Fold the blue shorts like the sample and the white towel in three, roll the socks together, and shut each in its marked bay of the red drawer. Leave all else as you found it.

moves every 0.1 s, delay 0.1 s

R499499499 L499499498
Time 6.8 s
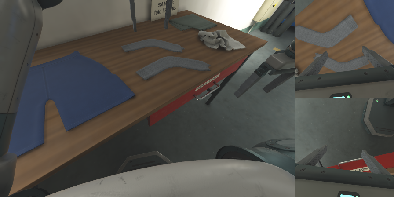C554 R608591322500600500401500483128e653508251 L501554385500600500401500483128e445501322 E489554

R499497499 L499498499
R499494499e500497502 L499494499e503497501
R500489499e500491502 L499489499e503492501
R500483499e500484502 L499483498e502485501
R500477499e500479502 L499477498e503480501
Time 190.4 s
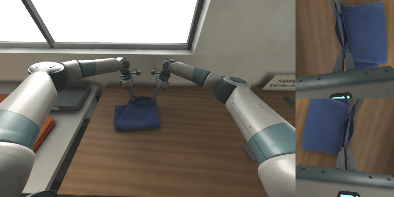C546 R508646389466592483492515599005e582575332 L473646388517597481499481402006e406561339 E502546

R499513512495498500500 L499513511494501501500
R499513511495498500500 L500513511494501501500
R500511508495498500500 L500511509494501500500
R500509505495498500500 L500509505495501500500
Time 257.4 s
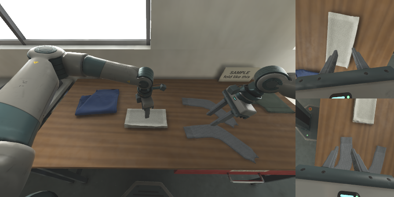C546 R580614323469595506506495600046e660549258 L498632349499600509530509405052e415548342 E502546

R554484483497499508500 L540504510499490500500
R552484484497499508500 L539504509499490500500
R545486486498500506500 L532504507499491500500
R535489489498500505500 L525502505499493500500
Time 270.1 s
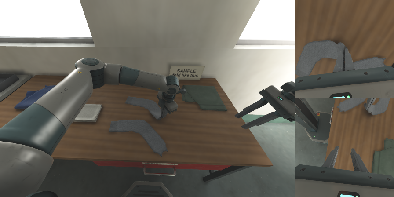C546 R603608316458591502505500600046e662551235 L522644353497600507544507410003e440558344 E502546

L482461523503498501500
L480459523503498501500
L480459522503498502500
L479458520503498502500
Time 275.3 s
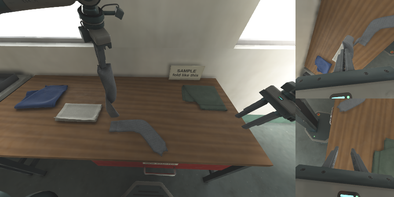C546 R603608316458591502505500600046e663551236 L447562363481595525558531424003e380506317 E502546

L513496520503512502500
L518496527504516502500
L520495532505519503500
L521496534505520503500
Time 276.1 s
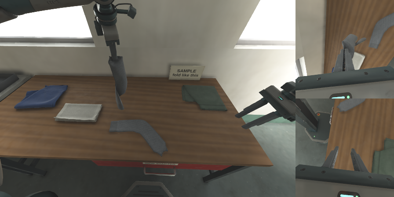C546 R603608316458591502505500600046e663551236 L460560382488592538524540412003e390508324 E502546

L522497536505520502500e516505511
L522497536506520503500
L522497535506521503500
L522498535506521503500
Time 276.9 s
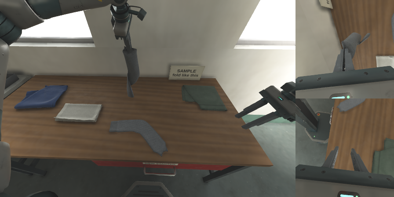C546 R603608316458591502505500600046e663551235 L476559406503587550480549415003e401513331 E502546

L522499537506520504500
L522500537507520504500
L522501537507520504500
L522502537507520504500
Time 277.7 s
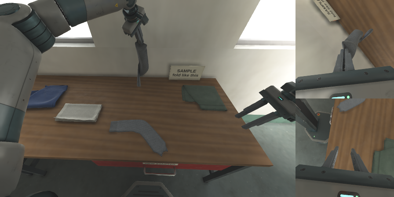C546 R603608316458591502505500600046e663551235 L491561432520581556441555441003e416522338 E502546

L522504538506520504500
L521504537506519504500
L518504532506516503500
L514502524505513502500
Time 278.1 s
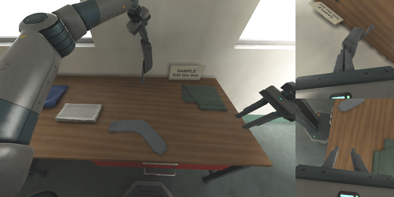C546 R603608316458591502505500600046e663551235 L500563446530578555426555462003e430527341 E502546

L508501514
hold
hold
hold
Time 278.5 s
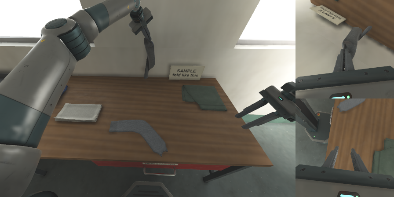C546 R603608316458591502505500600046e663551235 L502563450533577555423556468003e435529342 E502546

hold
hold
hold
hold
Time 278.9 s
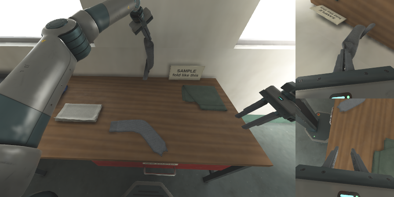C546 R603608316458591502505500600046e663551235 L502563450533577555423556468003e435529342 E502546

hold
hold
hold
hold
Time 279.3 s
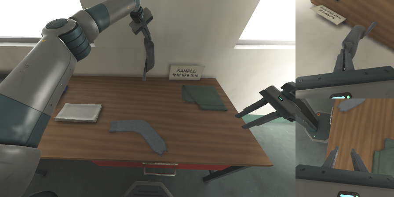C546 R603608316458591502505500600046e663551235 L502563450533577555423556468003e435529342 E502546

hold
hold
hold
hold
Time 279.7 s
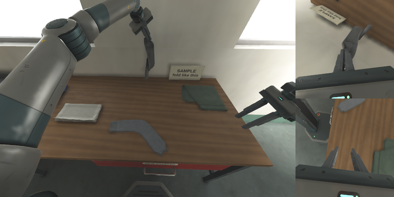C546 R603608316458591502505500600046e663551235 L502563450533577555423556468003e435529342 E502546

hold
hold
hold
hold
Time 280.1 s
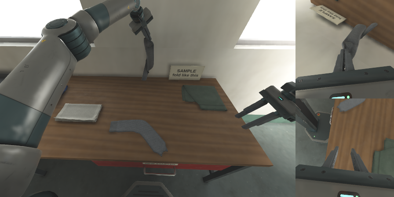C546 R603608316458591502505500600046e663551235 L502563450533577555423556468003e435529342 E502546

hold
hold
hold
hold
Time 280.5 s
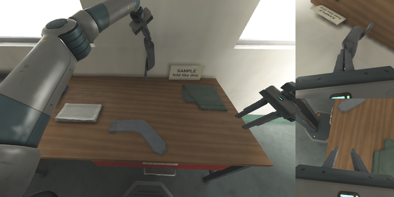C546 R603608316458591502505500600046e663551235 L502563450533577555423556468003e435529342 E502546

hold
hold
hold
hold
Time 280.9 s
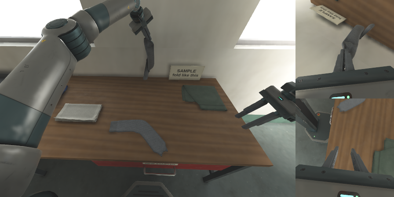C546 R603608316458591502505500600046e663551235 L502563450533577555423556468003e435529342 E502546

hold
hold
hold
hold
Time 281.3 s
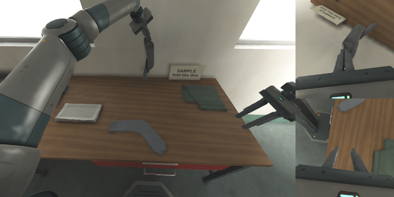C546 R603608316458591502505500600046e663551235 L502563450533577555423556468003e435529342 E502546

hold
hold
hold
hold
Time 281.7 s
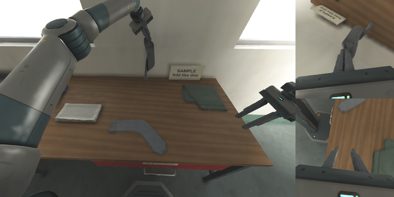C546 R603608316458591502505500600046e663551235 L502563450533577555423556468003e435529342 E502546

hold
hold
hold
hold
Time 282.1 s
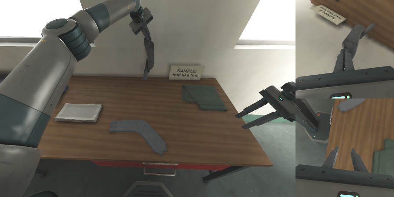C546 R603608316458591502505500600046e663551235 L502563450533577555423556468003e435529342 E502546

hold
hold
hold
hold
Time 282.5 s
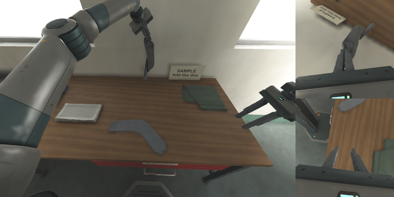C546 R603608316458591502505500600046e663551235 L502563450533577555423556468003e435529342 E502546

hold
hold
hold
hold
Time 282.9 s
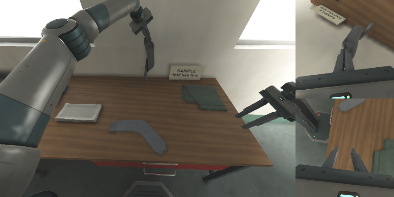C546 R603608316458591502505500600046e663551235 L502563450533577555423556468003e435529342 E502546

L501503496501501500500
L504509494
L510516491
L514521488
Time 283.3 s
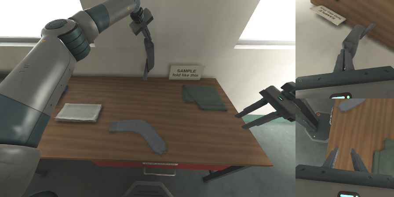C546 R603608316458591502505500600046e663551235 L503565449533577555423556469003e434530342 E502546

L518523486499500500500
L520523485
L522521484498499499500
L523521483498499499500
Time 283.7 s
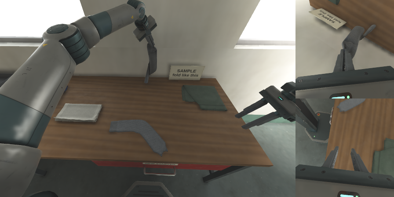C546 R603608316458591502505500600046e663551235 L510574445533577555423555468003e433533342 E502546

L523520483497499498500
L522520482497499498500
L520520481
L519521480498498499500
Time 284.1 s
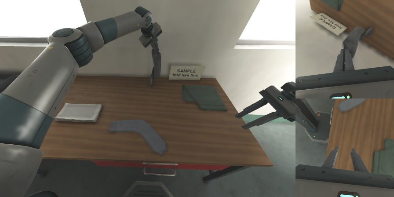C546 R603608316458591502505500600046e663551235 L517580440534578553425556465003e435536343 E502546

L517522479497497498500
L515523478496496498500
L512524476496495498500
L510524475496494498500
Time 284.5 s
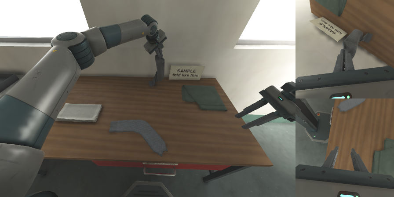C546 R603608316458591502505500600046e663551235 L523589432533579551427556460003e435539343 E502546

L509523474496493498500e502504501
L508522474496494498500
L507522474496494498500
L506522473496494498500
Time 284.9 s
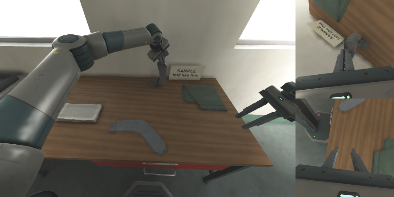C546 R603608316458591502505500600046e663551235 L526596425531581550431555453003e434540343 E502546

L505523473496494498500
L504522473496495498500
L503519477497496498500
L502514481497496499500
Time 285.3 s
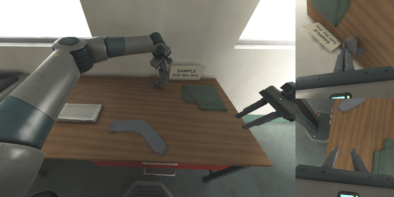C546 R603608316458591502505500600046e663551235 L528604416529582548436555446003e433542344 E502546

L501508488
L500503493499499500500
hold
hold
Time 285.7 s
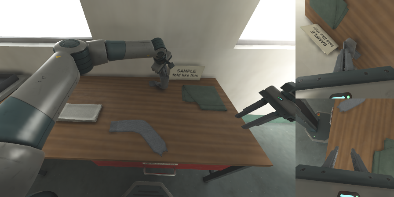C546 R603608316458591502505500600046e663551235 L529607413529583548437554444003e433543344 E502546

hold
hold
hold
L499498500
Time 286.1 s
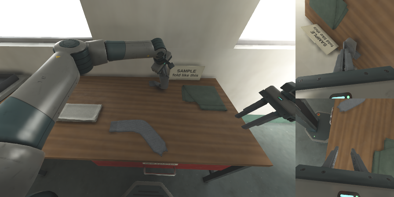C546 R603608316458591502505500600046e663551235 L529607413529583548437554444003e433543344 E502546

hold
hold
hold
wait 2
L500498493500498499500
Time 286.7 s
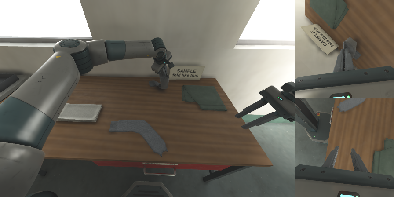C546 R603608316458591502505500600046e663551235 L529607413529583548437554444003e433543344 E502546

L500497487500495499500
L501496478499492499500
L502496471498490499500
L503497466497488499500
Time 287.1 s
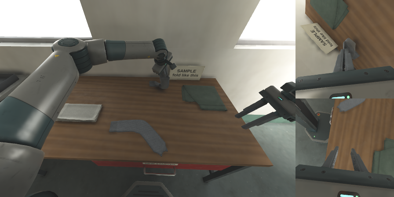C546 R603608316458591502505500600046e663551235 L530606406525583549443554438003e432541344 E502546

L503498465497487499500
L502499464497487499500
L501499464497488499500
L500502464497488499500
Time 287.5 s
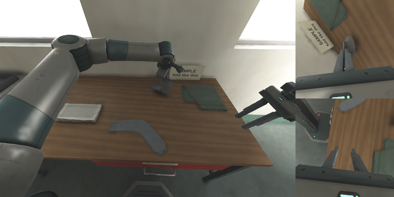C546 R603608316458591502505500600046e663551235 L530606396520584550453553430003e434539344 E502546

L500505465497489498500
L499509465498489498500
L499512466498490498500
L499514467498490499500
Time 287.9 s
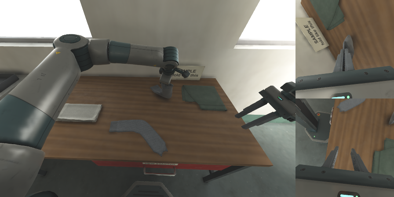C546 R603608316458591502505500600046e663551235 L530608385515585550463552423003e436540344 E502546

L499516469498491499500
L499514474498492499500e510504500
L498512479498494499500e508504500
L498506487e505502500
